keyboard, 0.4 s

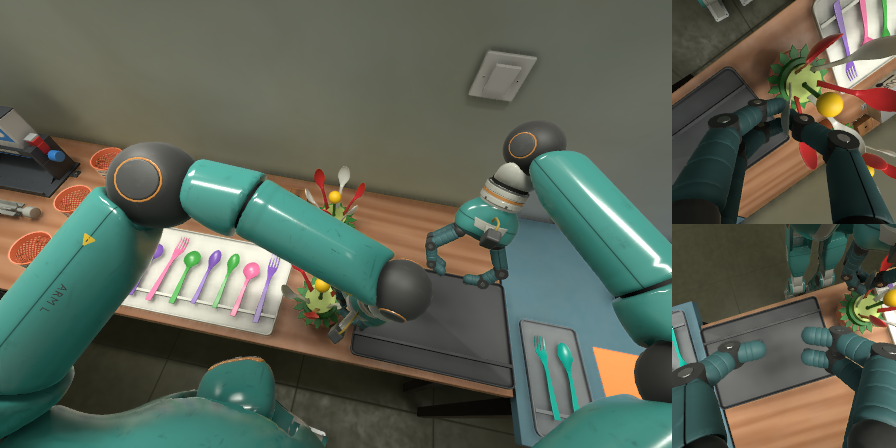R 223 473 205, -25 86 -44, -90 -4 43, 31, tips 0 -25 130, 12 23 131, -12 23 131. L 46 561 182, -21 95 23, -67 -31 68, 0, tips 0 5 144, 12 -6 145, -12 -4 146. Base. Camera 1588, 4 84 54, 100 -5 0

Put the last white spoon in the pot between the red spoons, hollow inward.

R> x1 L> a1 f4 w1 thumb 0 13 10 index 0 -11 7 middle 0 -12 8
